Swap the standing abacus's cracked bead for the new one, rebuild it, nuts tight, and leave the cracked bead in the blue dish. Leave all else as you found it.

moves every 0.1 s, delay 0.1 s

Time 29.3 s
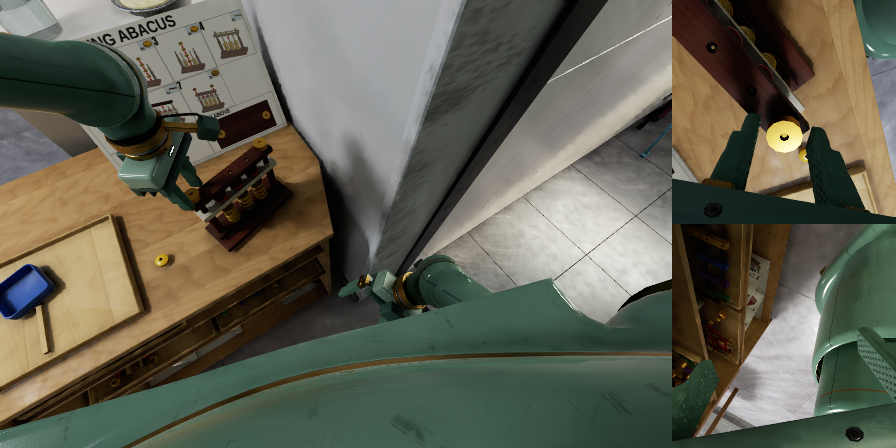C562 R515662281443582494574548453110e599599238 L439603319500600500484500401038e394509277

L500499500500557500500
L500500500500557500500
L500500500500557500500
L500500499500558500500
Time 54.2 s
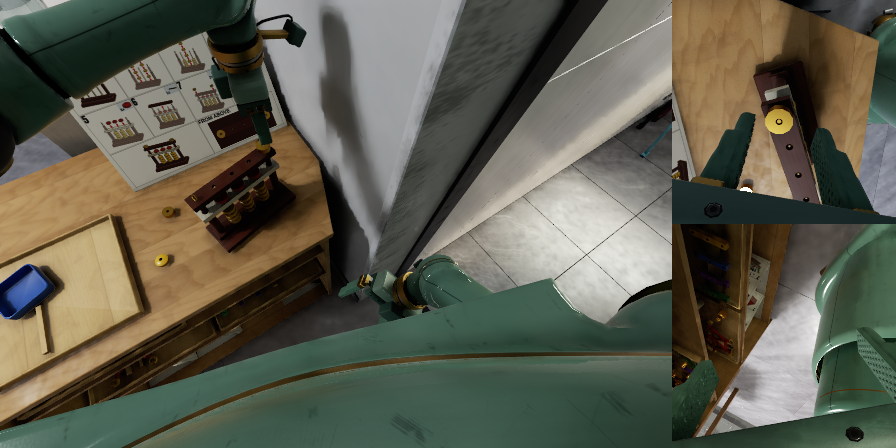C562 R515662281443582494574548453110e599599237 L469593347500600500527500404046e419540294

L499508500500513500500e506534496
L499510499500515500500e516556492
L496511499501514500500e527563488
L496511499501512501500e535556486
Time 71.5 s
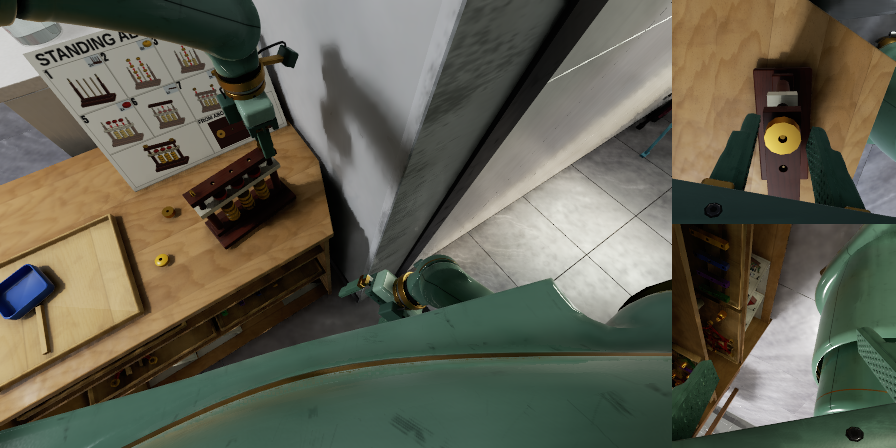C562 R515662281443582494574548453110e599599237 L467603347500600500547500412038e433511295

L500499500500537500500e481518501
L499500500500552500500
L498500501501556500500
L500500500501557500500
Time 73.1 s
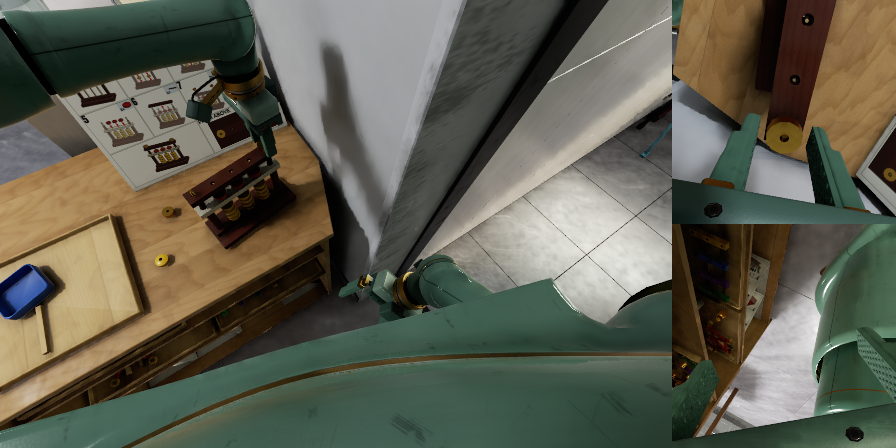C562 R515662281443582494574548453110e599599237 L467603348500600500446500584038e419534295

L500500500500557500500
L500500500500557500500
L500500499501556500500
L500500499501557500500
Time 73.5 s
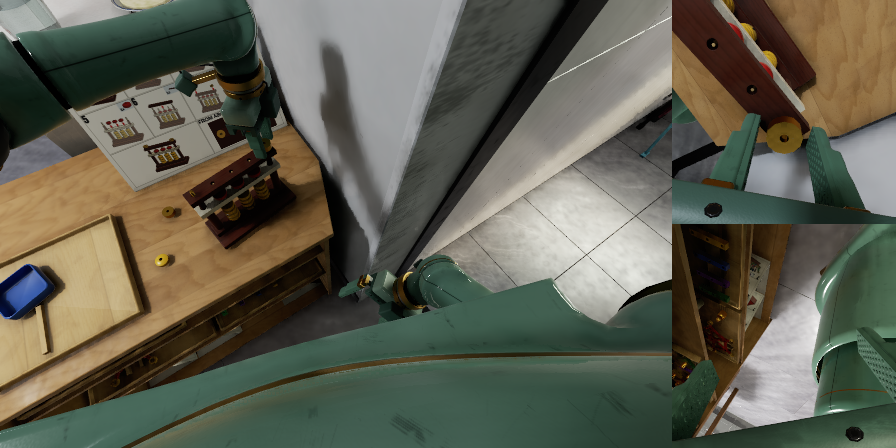C562 R515662281443582494574548453110e599599237 L467603347500600500525500597038e419539294

L500500500500558500500
L500500500500558500500
L500500500501558500500e500508499
L500499499501557500500
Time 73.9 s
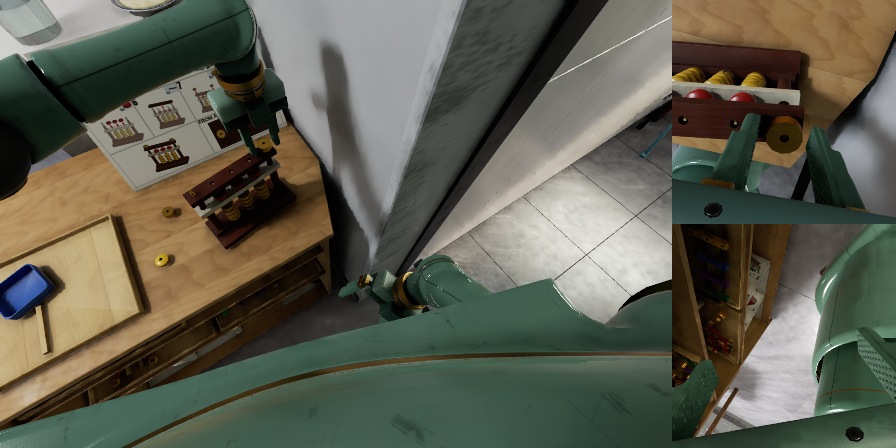C562 R515662281443582494574548453110e599599237 L467603347500600500589500546038e419545293

L500499500501557500500
L501500500500557500500
L500500500500557500500
L500499499500558500500
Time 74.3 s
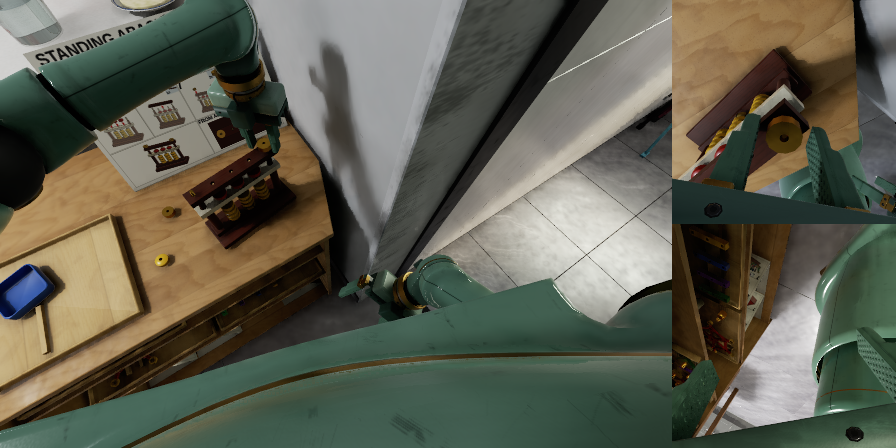C562 R515662281443582494574548453110e599599237 L467603347500600500594500466038e419548293

L500500499501557500500
L500500500501547500500
L500500500500531500500
L500500500500520500500
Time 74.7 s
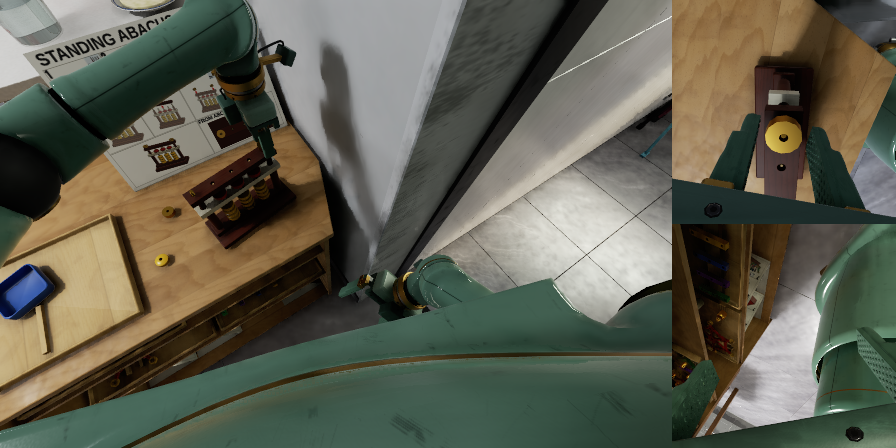C562 R515662281443582494574548453110e599599237 L467603348500600500547500412038e420552292

L500500499500516500500
L500499499500515500500
L500499500500516500500e505512498
L503498500500516500500e519534493
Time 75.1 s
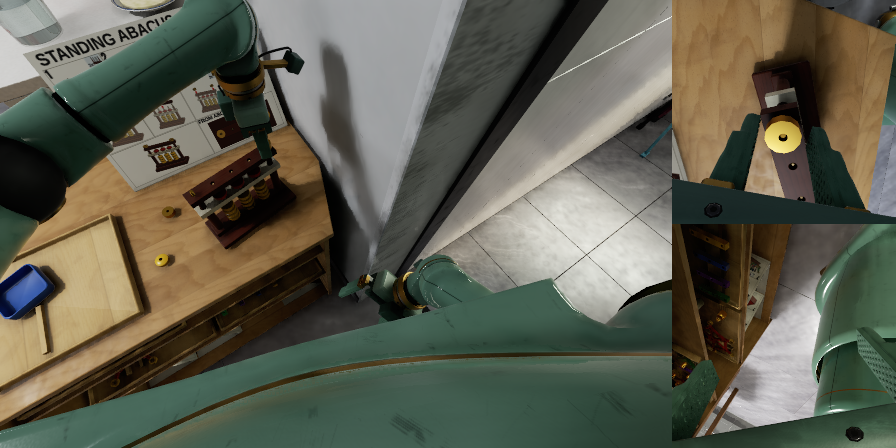C562 R515662281443582494574548453110e599599238 L467603347500600500525500403038e421553292

L501500499500513500500e529545489
L498502499
hold
hold
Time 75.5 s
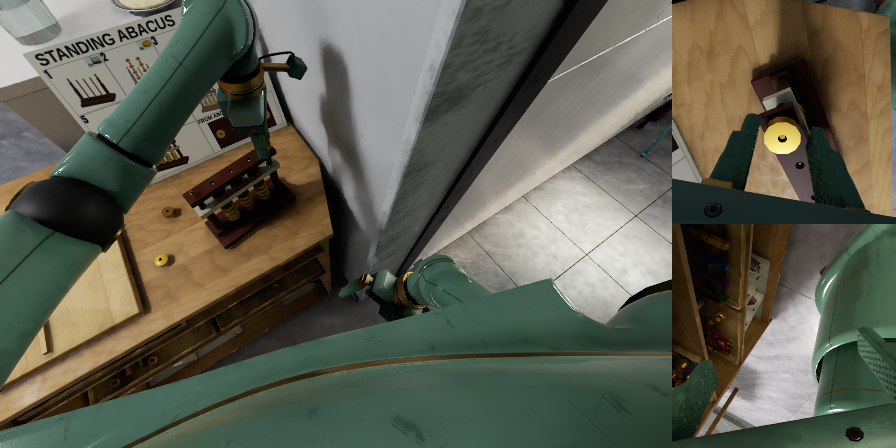C562 R515662281443582494574548453110e599599237 L467603347501600500510500400038e428566289

hold
L500499500500500500462
L500499500
hold
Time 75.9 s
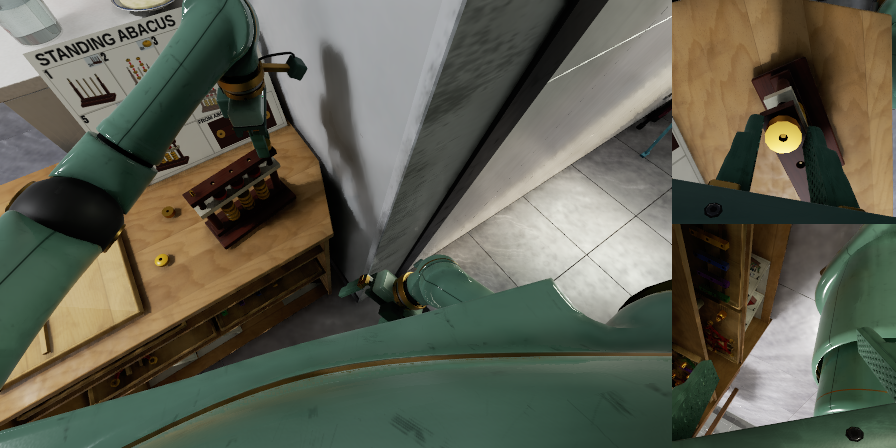C562 R515662281443582494574548453110e599599237 L467603347501600500510500401026e428566289

hold
L500500499500492501500e502502499
L500500499500470501500
L500500499500451500500
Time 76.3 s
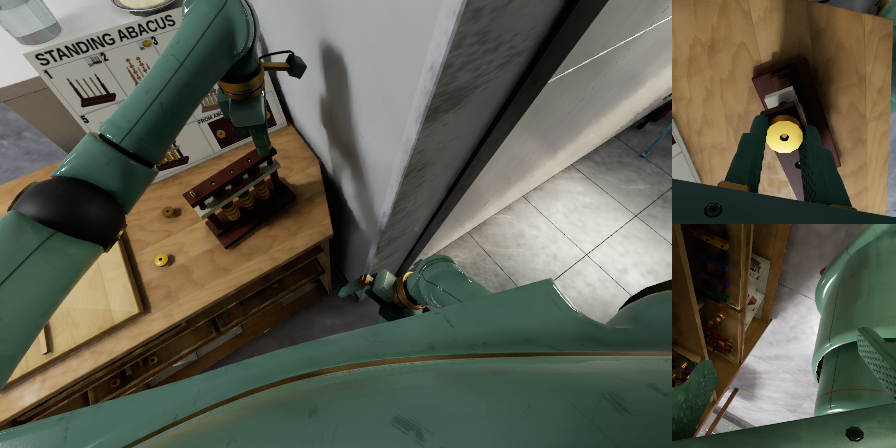C562 R515662281443582494574548453110e599599237 L467603347500600500519500402026e429566289

L500500500500443500500
L500500500500444500500
L500499500500443500500
L500499500500443500500
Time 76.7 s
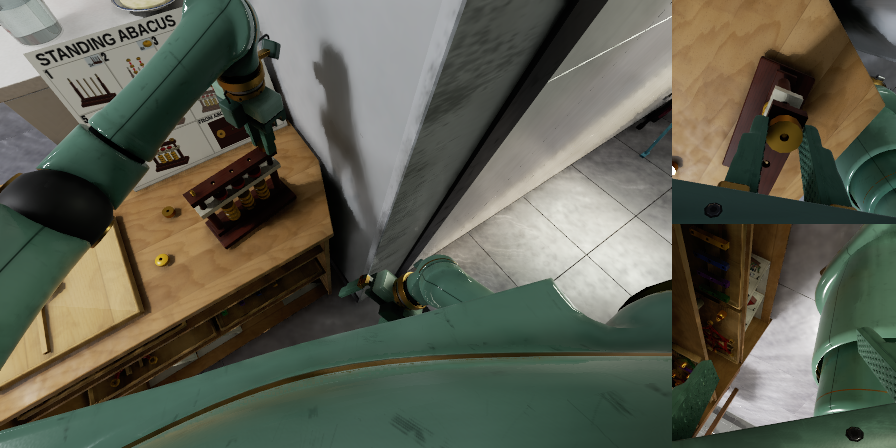C562 R515662281443582494574548453110e599599238 L467603347500600500584500446026e426564290

L500499500500443500500e497495501
L500499500499443500500
L500499500499442500500
L499499500500442500500
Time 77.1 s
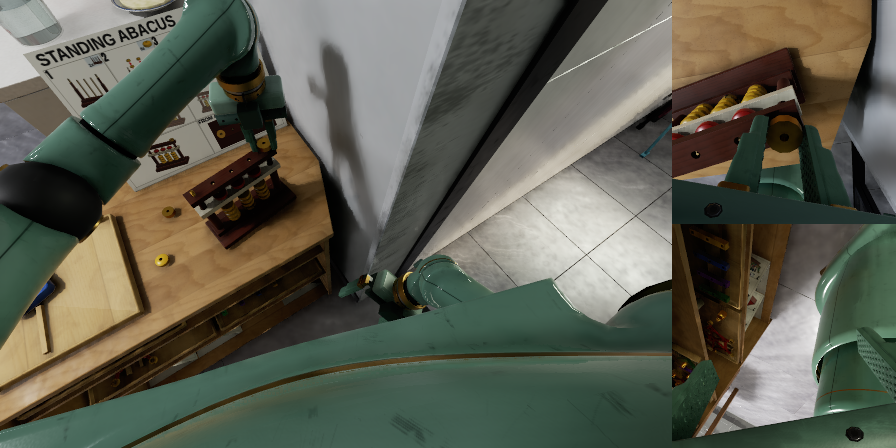C562 R515662281443582494574548453110e599599238 L467603348500600500597500526026e425562290

L499499500500442500500
L500499499499443500500
L499499499499442500500
L499499499499442500500
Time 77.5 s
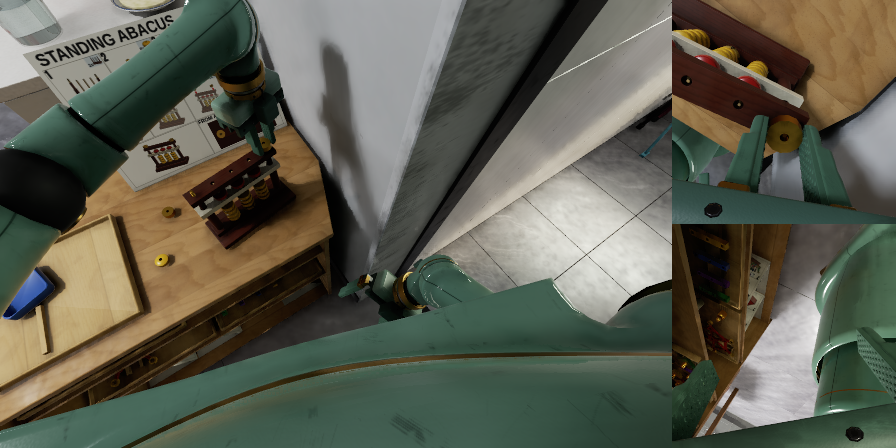C562 R515662281443582494574548453110e599599237 L468603347500600500545500589026e423558291

L499499499499444500500
L499499499499443500500e497494502
L499499499499442500500
L499500499499442500500
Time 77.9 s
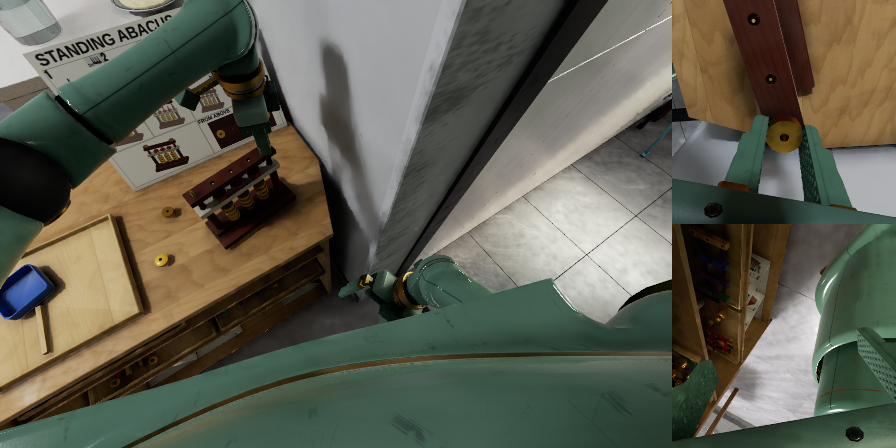C562 R515662281443582494574548453110e599598237 L468602347500600500465500594026e421554292

L499499499500442500500
L499499499500443500500
L499499499499443499500
L499499499499443499500
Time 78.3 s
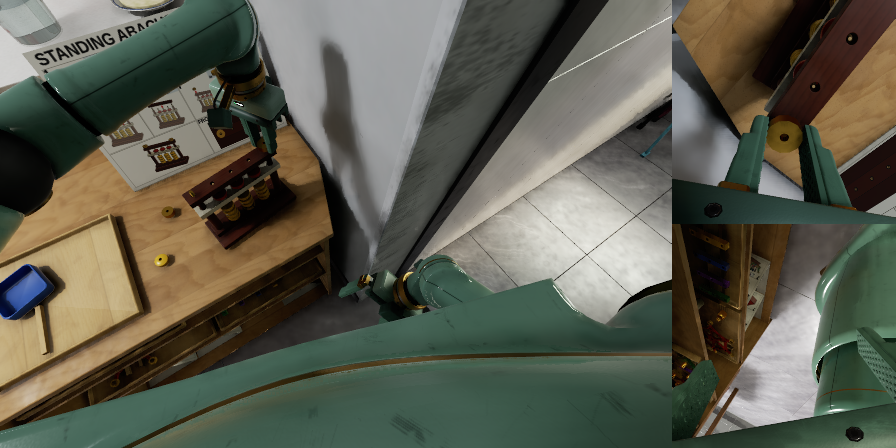C562 R515661281443582494574548453110e599598237 L468602347500600501407500536026e420550292

L499499499500443500500
L500499499500442500500
L500499499500443499500
L500499499500443499500
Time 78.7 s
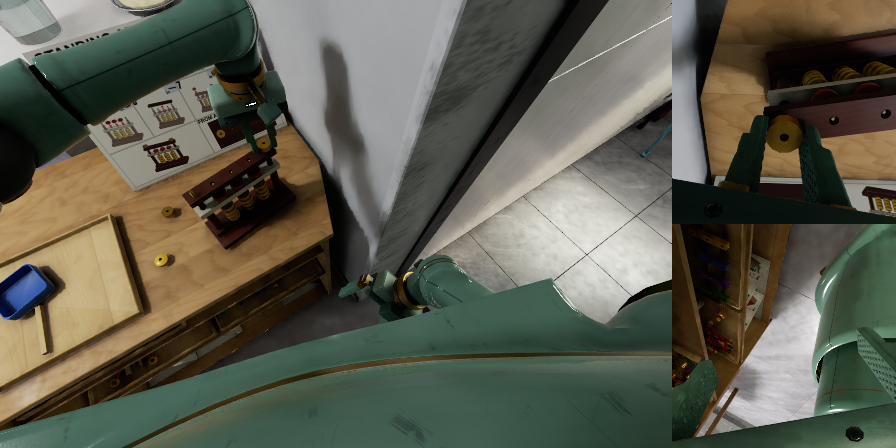C562 R515661281443582494574548453110e599598237 L467602347499600500410500456026e419546293

L500499499500442499500e498493500
L500499499500442499500
L500499500500443499500
L503499499500449499500e502471504
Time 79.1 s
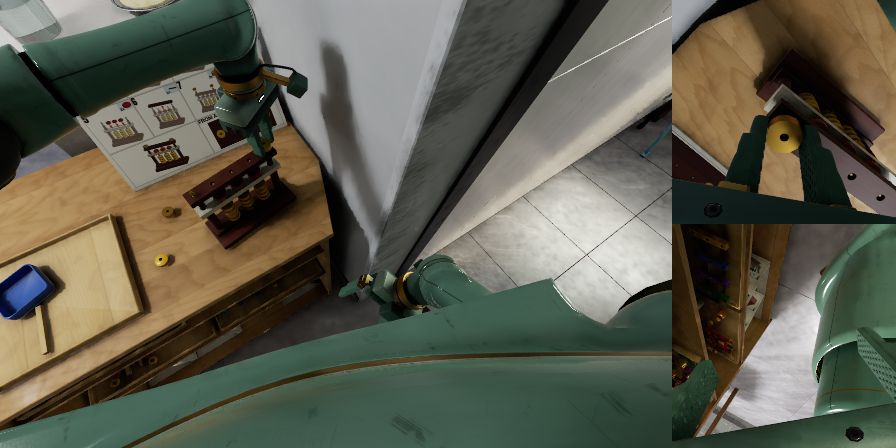C562 R515662281443582494574548453110e599599237 L467603347500600500472500404026e419542294

L503499499500462500500e510447505
L502499499499473500500e520439504
L500499499499477500500e528445502
L500499500500478500500e532454499
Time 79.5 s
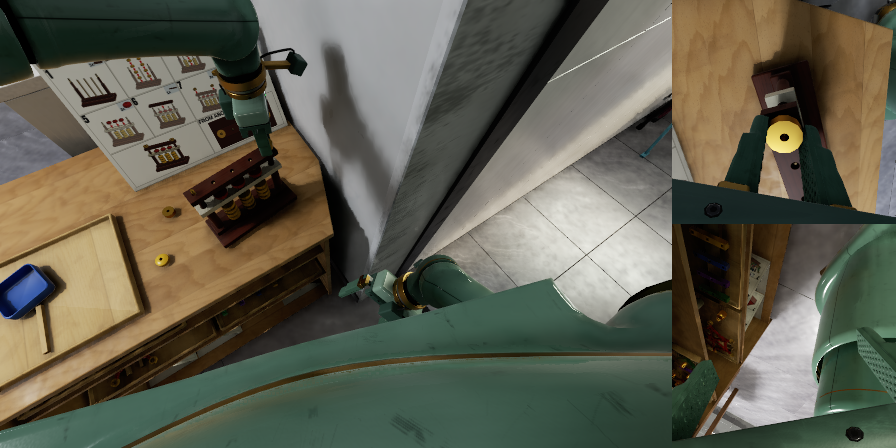C562 R515662281443582494574548453110e599599238 L468603347500600500525500403026e423524295

L500499500500480500500e532466499
L500499500500488501500
hold
hold
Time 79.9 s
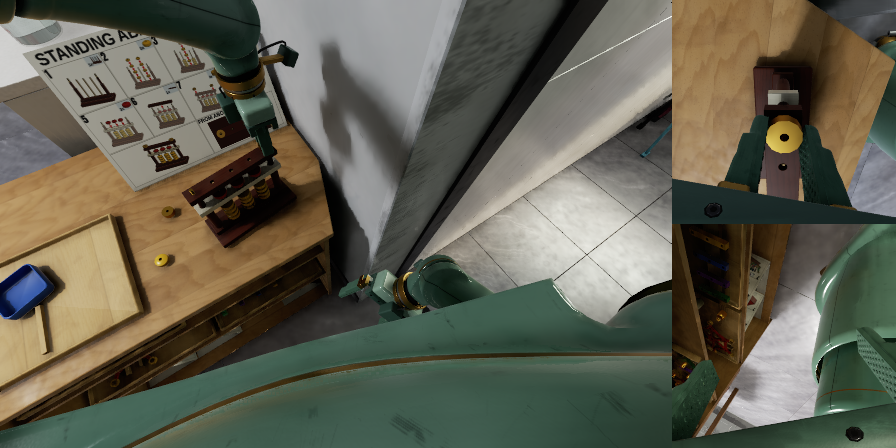C562 R515661281443582494574548453110e599599237 L467602347500600500546500411026e433510295

L500499500500500500515
L500499500500500500512
hold
hold
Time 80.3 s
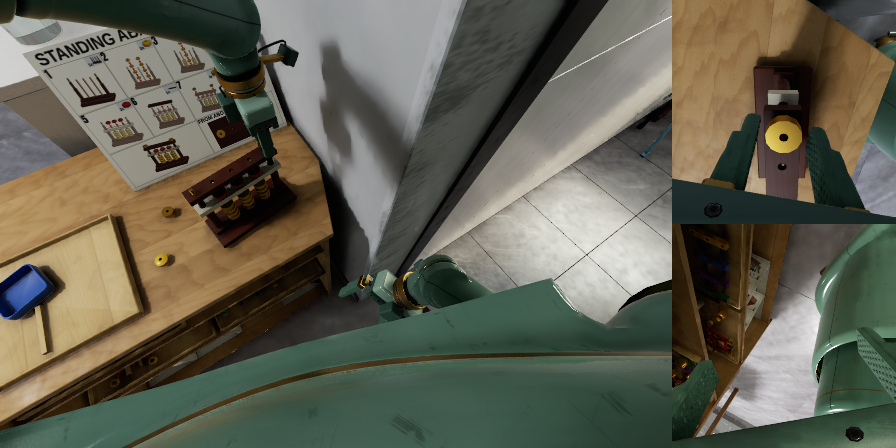C562 R515661281443582494574548453110e599598237 L467602347501600500547499411038e433510295

L500499500501505500500
L500499499501525500500e486511501
L500499499500546500500e478521501
L498500500500556501500
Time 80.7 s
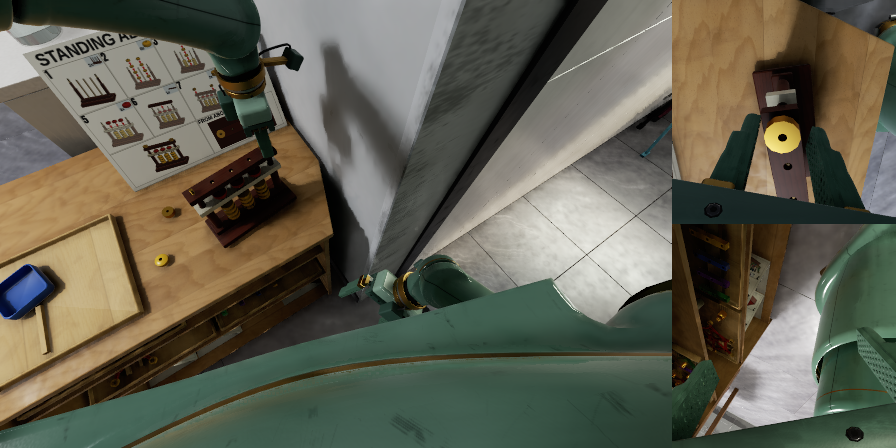C562 R515662281443582494574548453110e599599238 L467602347500600500525500403038e431512295

L499501500501557500500
L501500500501557500500
L500500500500557500500
L499500500500558500500
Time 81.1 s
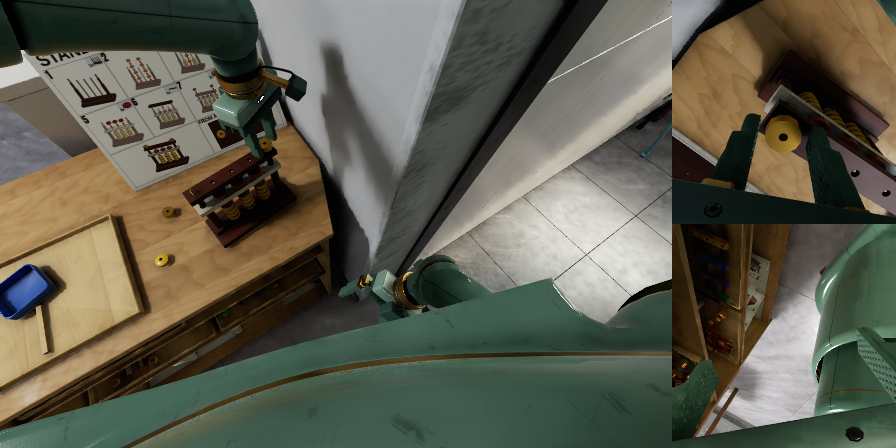C562 R515662281443582494574548453110e599599238 L468603347500600500444500417038e424520295

L499500499500557500500e494512500
L500500499501557500500
L501499500501557500500
L500500500500557500500
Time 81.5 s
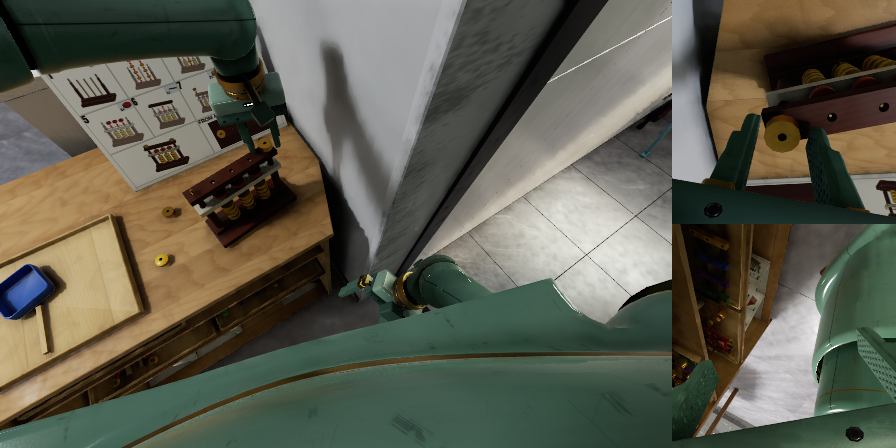C562 R515662281443582494574548453110e599599238 L467603347500600500401501485038e421526295

L500500500500558501500
L500500499501557501500
L500500499501557500500e496510499
L500500499500557500500
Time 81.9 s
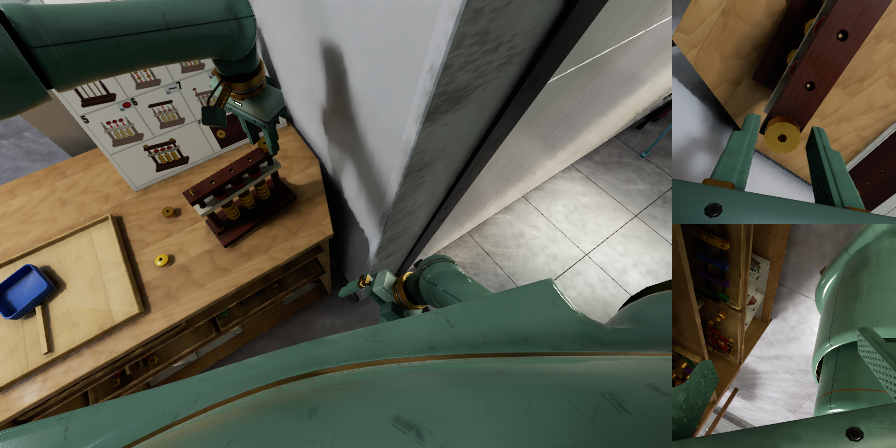C562 R515662281443582494574548453110e599599238 L467603347500600500422500563038e419532295

L500500500500558500500
L500500500500558500500
L500499500501557500500
L500499499501558500500
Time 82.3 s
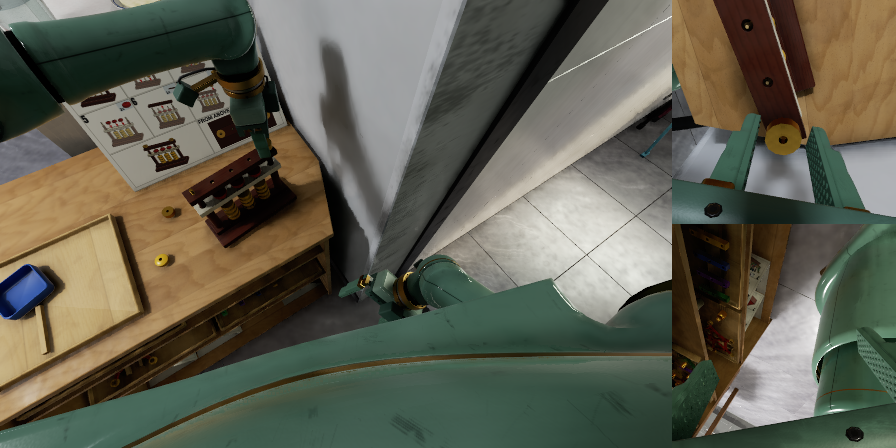C562 R515662281443582494574548453110e599599237 L467602347500600500494500600038e419537294

L500500499500557500500
L500500500500557500500
L500500500501557500500e501508499
L500500500501558500500
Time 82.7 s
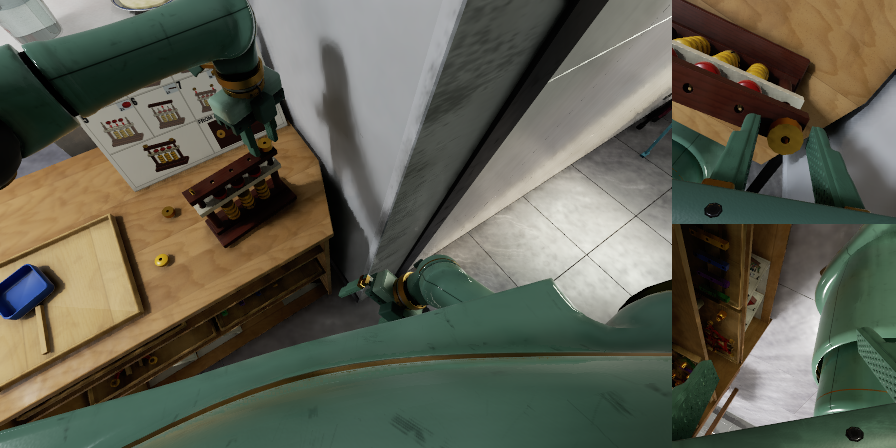C562 R515662281443582494574548453110e599599237 L467602347501600499570500572038e419542294

L500500499501558500500
L501500499501557500500
L500500500501557500500
L500500500500558500500
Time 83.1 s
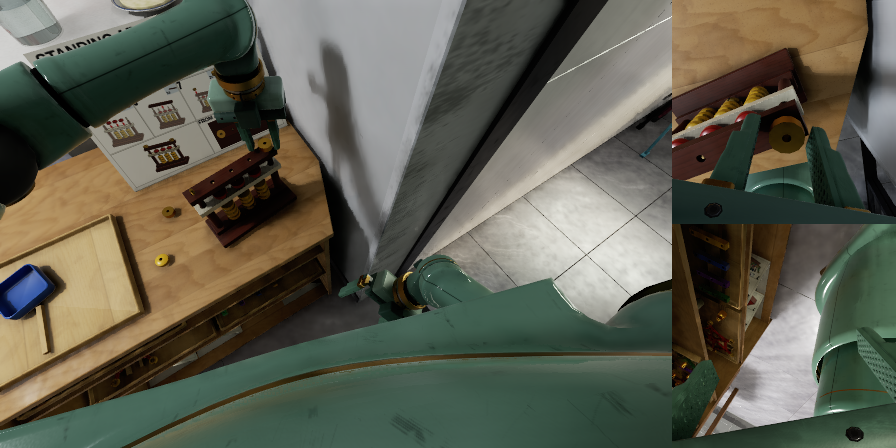C562 R515662281443582494574548453110e599599238 L467603347500600500600500496038e419547293

L500499500500557500500
L500500499501557500500
L500500499501553500500
L499500500500538500500
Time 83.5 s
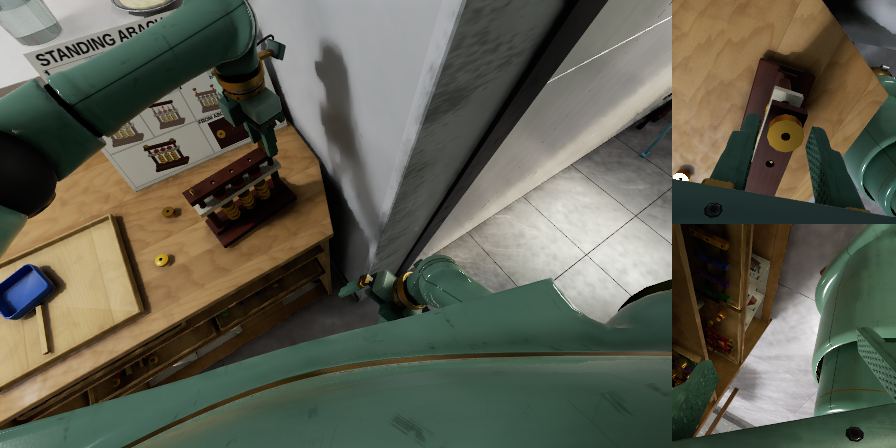C562 R515662281443582494574548453110e599599238 L467603347500600500564500423038e420551292

L500499500500524500500
L500500500500517500500
L500500499500516500500
L501499499500516500500
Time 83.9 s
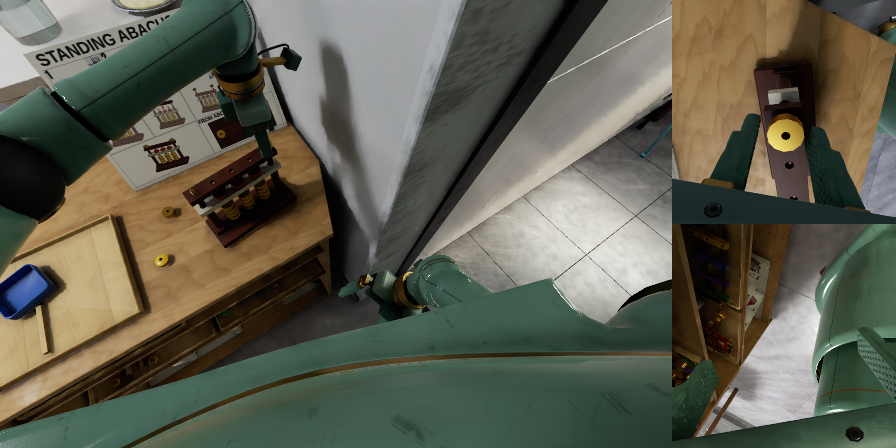C562 R515662281443582494574548453110e599599238 L467603348500600500532500405038e421553292

L502498500501516500500e512523496
L501499500501515500500e526545490
L498502499500509501500e524537491
hold
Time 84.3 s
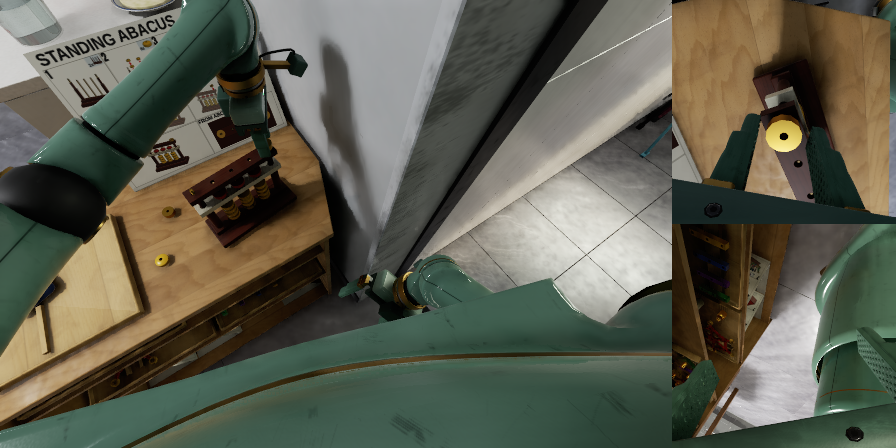C562 R515662281443582494574548453110e599599238 L468602347501600500511500401038e425562290

L499500500500500501500
hold
hold
L501500499
L502500499500500500462
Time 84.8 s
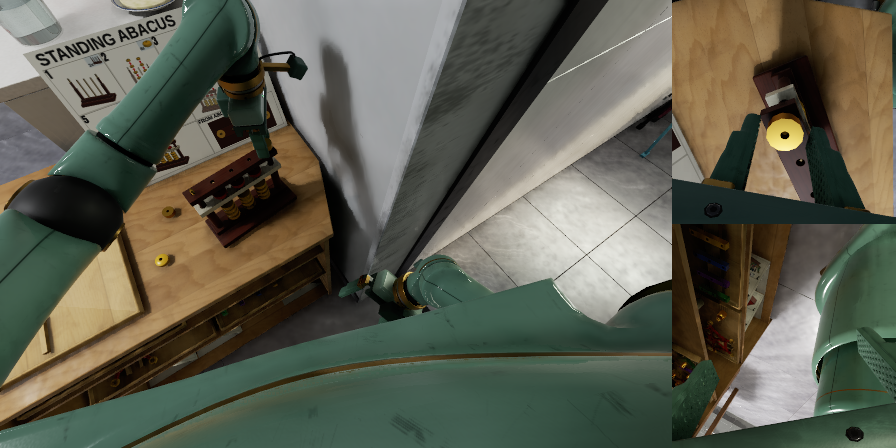C562 R515662281443582494574548453110e599599237 L467603347500600500510500400038e428566289

hold
L501499500
hold
L501499500500496500500
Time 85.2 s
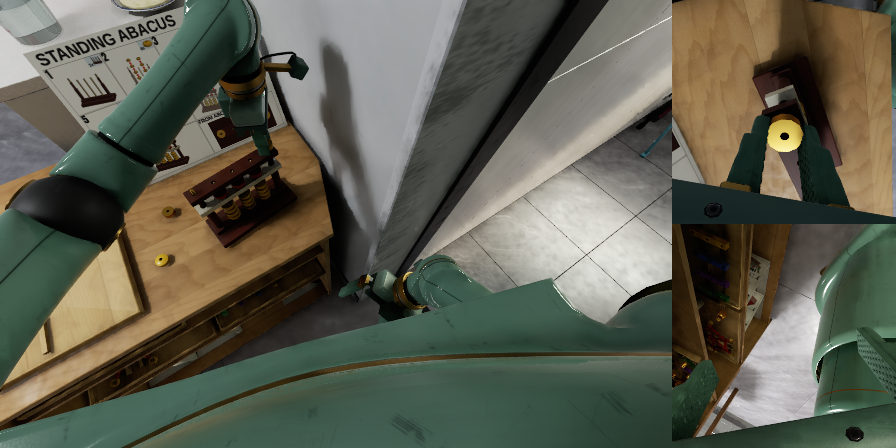C562 R515662281443582494574548453110e599599238 L468603347500600500510500400024e429566289

L501499500500477500500
L501499500500456500500
L500499500500444500500
L500499500500443500500
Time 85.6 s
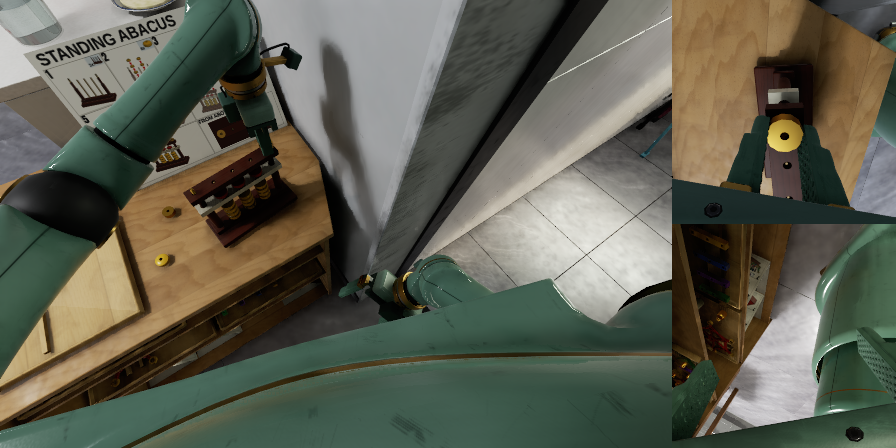C562 R515662281443582494574548453110e599599238 L468603347500600500550500413024e428565290

L499499500500443500500e496495502
L499499500500442500500
L500499500500442500500
L499499499500443500500
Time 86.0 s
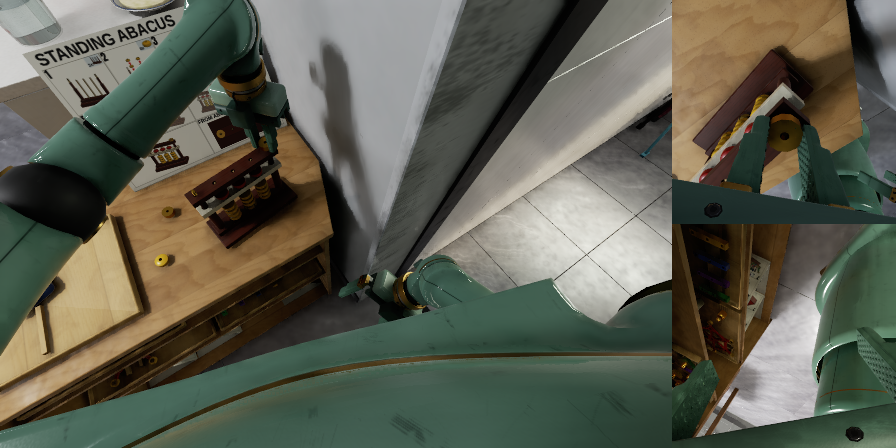C562 R515662281443582494574548453110e599599237 L468603347500600500598500479024e425562290

L499499499499442500500
L499499499499442500500
L499499499499442500500
L498499499499443500500
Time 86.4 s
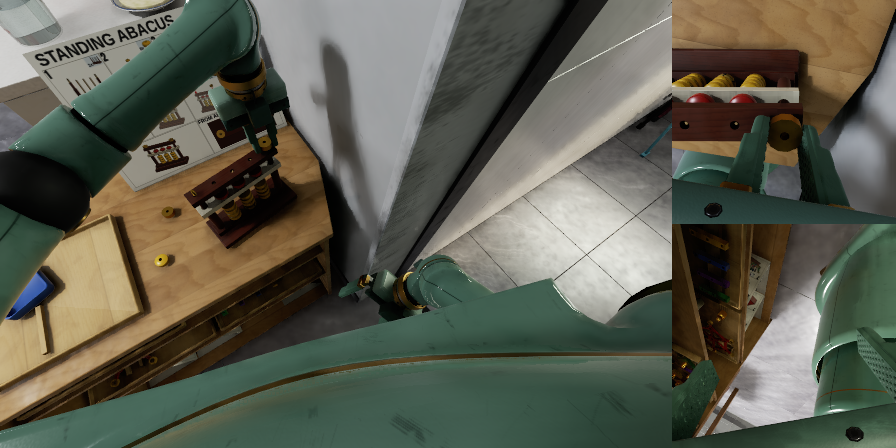C562 R515662281443582494574548453110e599599237 L468602347500600500581500558024e423559291

L498500499499443500500e497494501
L498500499499443500500
L499499499499442500500
L500499499500442500500
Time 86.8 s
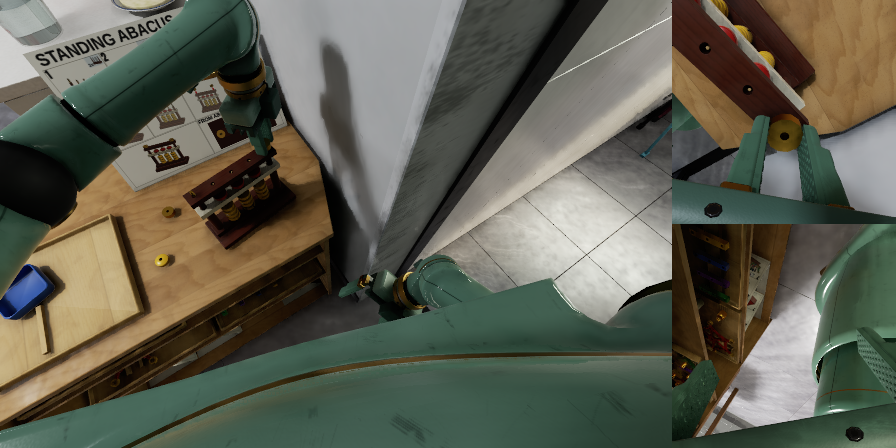C562 R515662281443582494574548453110e599599237 L468603347500600500513500599024e422556292

L499499499500442500500
L499499499499443500500
L499499499499443500500
L499499499499442500500
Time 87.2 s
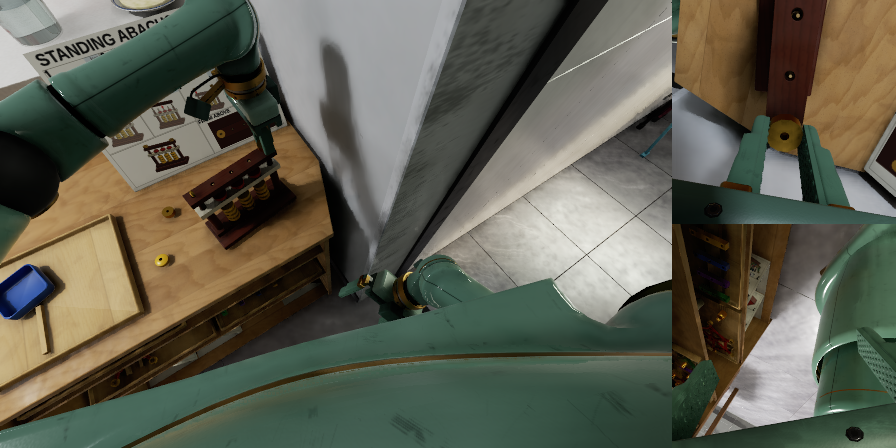C562 R515662281443582494574548453110e599599237 L468603347500600500434500576024e420551292

L499499499500443500500
L499499499500443500500
L499499499500443499500
L499499499500442499500
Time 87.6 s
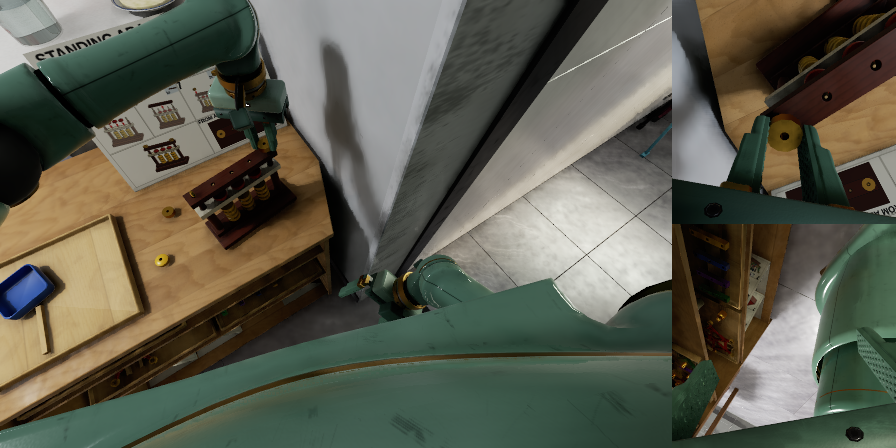C562 R515662281443582494574548453110e599599237 L468603347500600500400500502024e419547293

L500499499500443499500e499493502
L500499499499442499500
L500499500499443500500
L500498500500442500500
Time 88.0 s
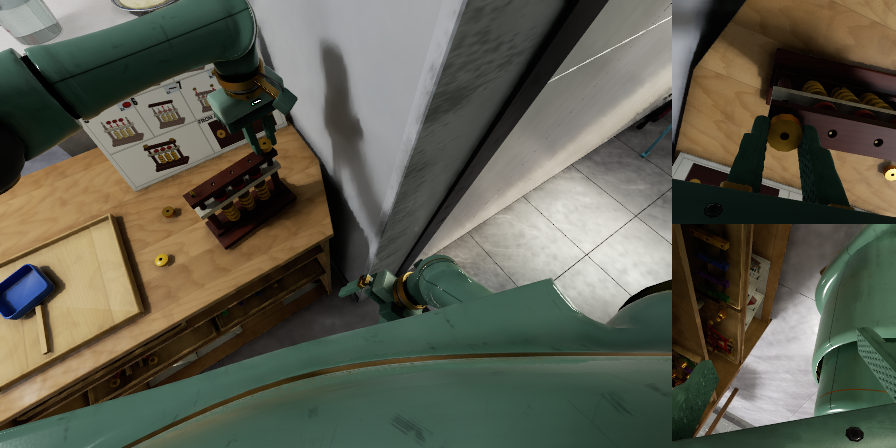C562 R515662281443582494574548453110e599599237 L467602347500600500431500427024e419543294

L501499500500443500500
L502499499500446500500e501483502
L503499499500457500500e508459504
L503499499500471500500e517443504
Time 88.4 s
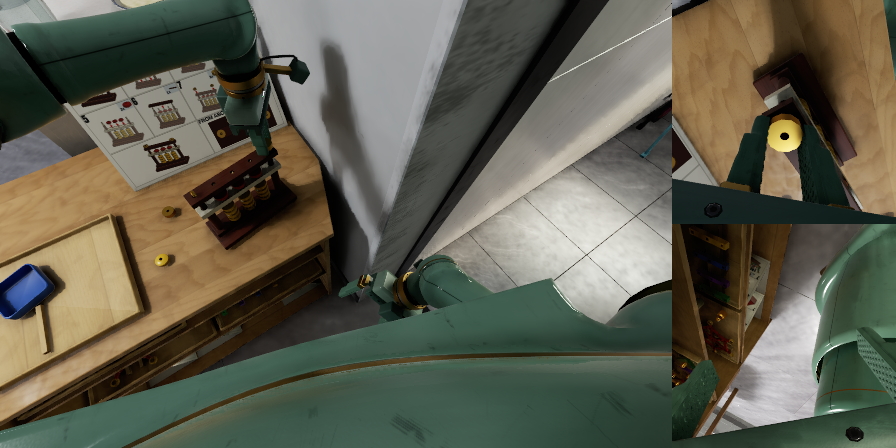C562 R515662281443582494574548453110e599598237 L468602347500600500504500400024e419537294

L501499500500476499500e527442503
L500499500500477499500e531452500
L499499501500478500500e531464498
L499498501500486500500e521479498
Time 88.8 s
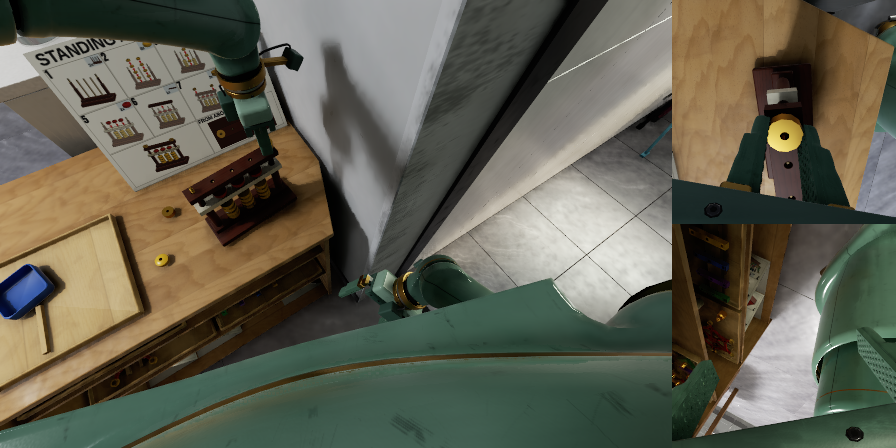C562 R515662281443582494574548453110e599599237 L468603347500600500538500408024e428515295

L500498500501494500500
L500499500
hold
hold
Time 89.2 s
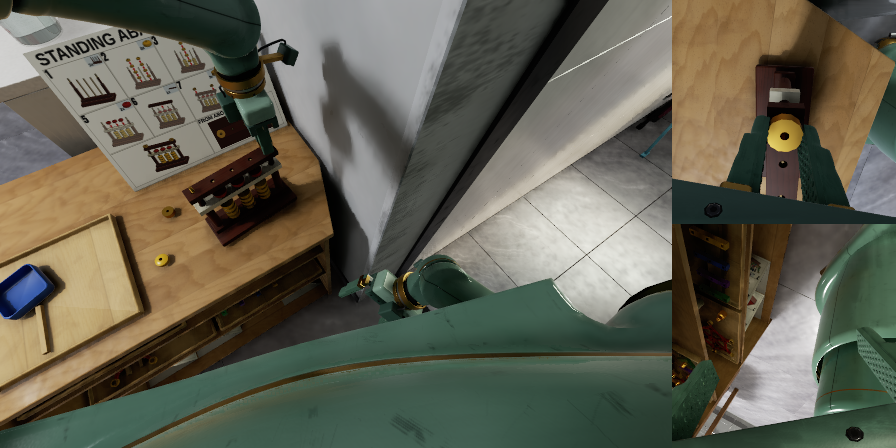C562 R515662281443582494574548453110e599599238 L468602347500600500547500412024e434509295

hold
L500496500
L500493500
L500490500
L500491500
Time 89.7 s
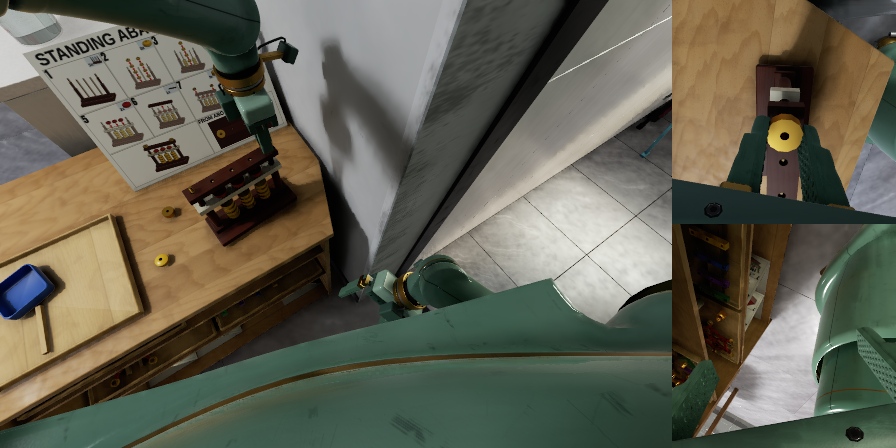C562 R515662281443582494574548453110e599599237 L467601347500600500547500412024e434509294

L500494499
hold
hold
hold
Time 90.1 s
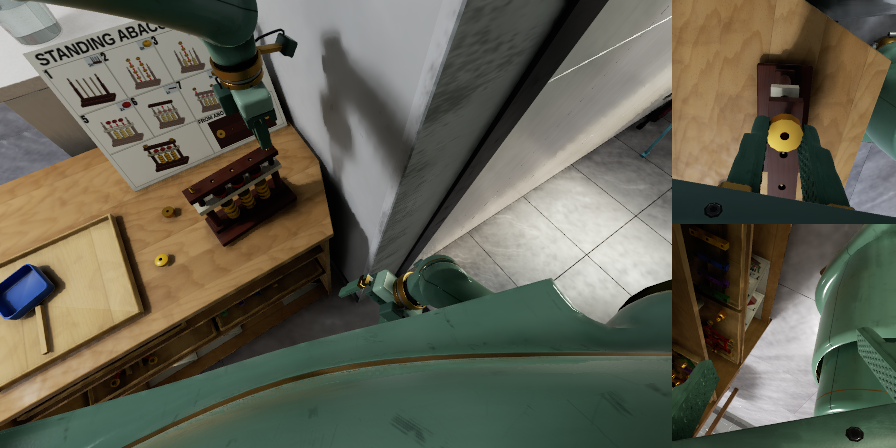C562 R515662281443582494574548453110e599599237 L467598347500600501547500412024e433507294

L492500502500507500500
L482500505500514500500e481511500
L470499508500522500500e467521500
L462500509500527500500e461526497
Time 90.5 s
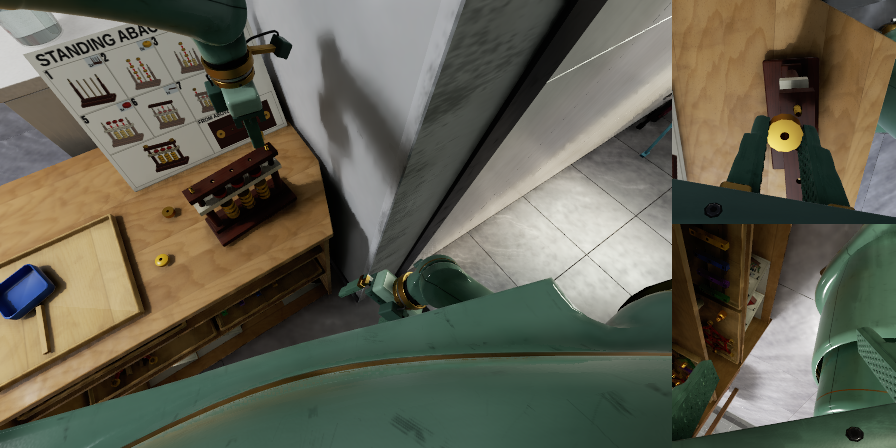C562 R515662281443582494574548453110e599599238 L463599349500600500534500406024e429510294

L454505510500533500500e463527495
L450509510500536500500
L450518506500537501500
L453526502501535501500
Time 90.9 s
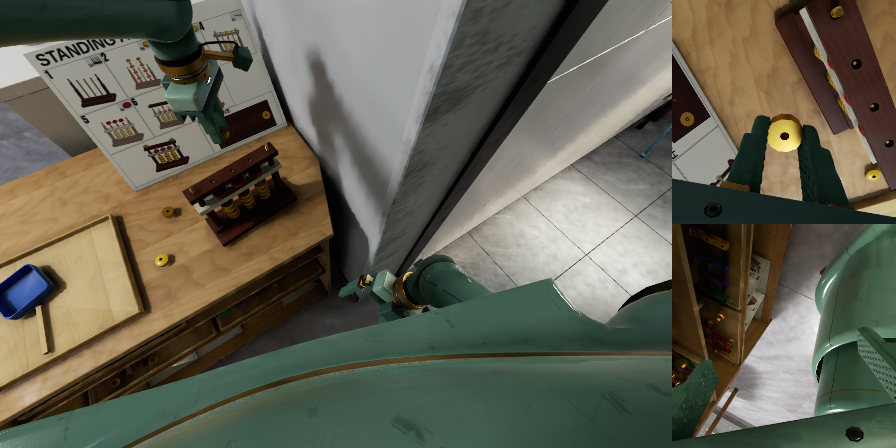C562 R515662281443582494574548453110e599599238 L444601353501600500487500401024e415520292

L457534498501533500500
L461538495501529500500
L465542492501526500500
L468542492501524500500
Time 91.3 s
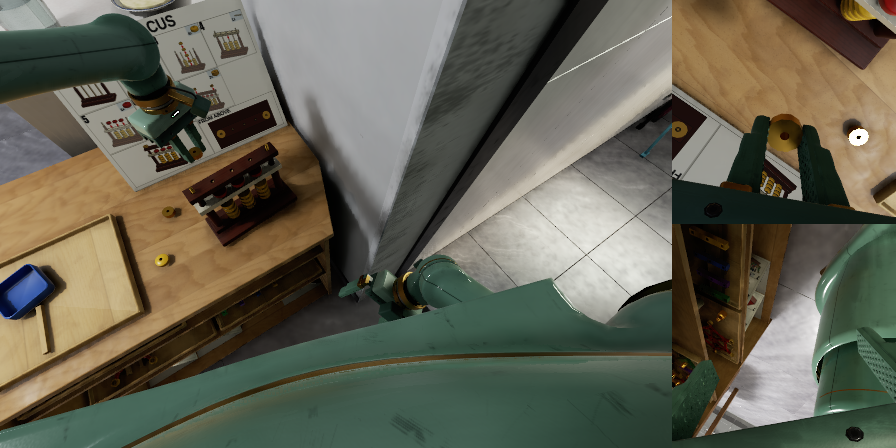C562 R515662281443582494574548453110e599599238 L426616352500600500444500417024e405532289

L469542492500524501500
L471538493500522501500
L477532494501517500500
L484526495501512500500
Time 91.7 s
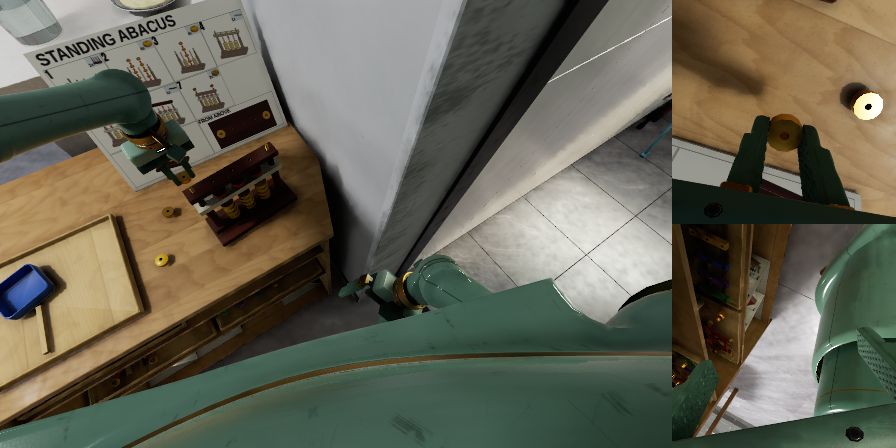C562 R515662281443582494574548453110e599599237 L414633349500600500421500439024e402545285

L491521497500507500500
L498516499500503500500
L500511500
L500508500
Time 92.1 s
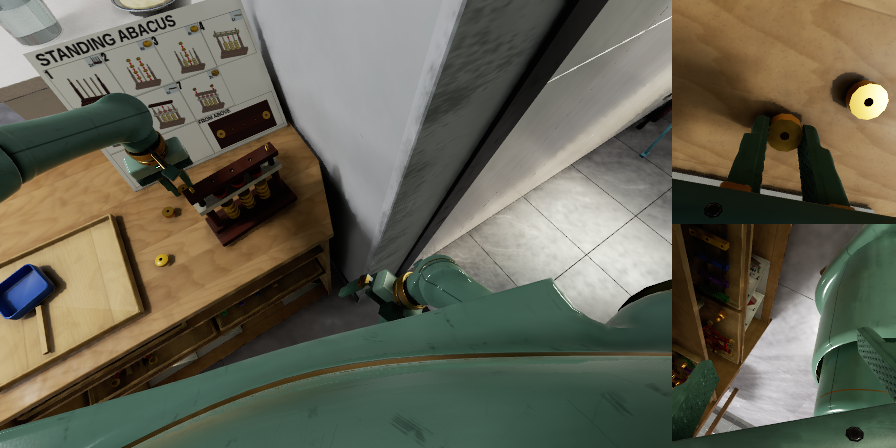C562 R515662281443582494574548453110e599599237 L410642348501600500415500447024e403552284

hold
hold
hold
L500502500500500500522
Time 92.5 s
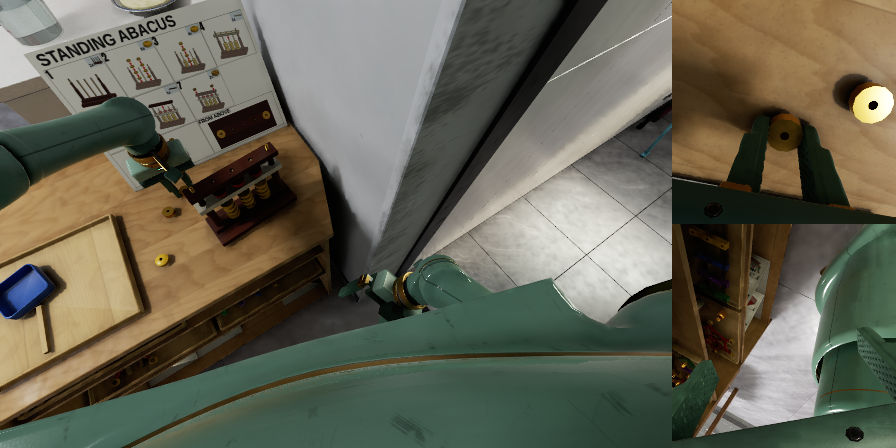C562 R515662281443582494574548453110e599599238 L410643348500600500415500447024e404554284

hold
hold
hold
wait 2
L501488499500501500500e493487500
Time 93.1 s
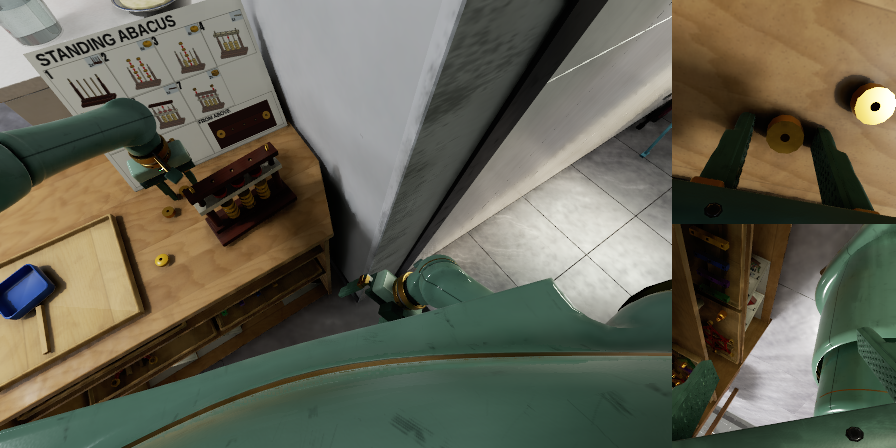C562 R515662281443582494574548453110e599599238 L410643348500600500415500447046e404554284

L503475498500503500504
L508465495500509500500
L513459492500515500500
L516454491500519500500
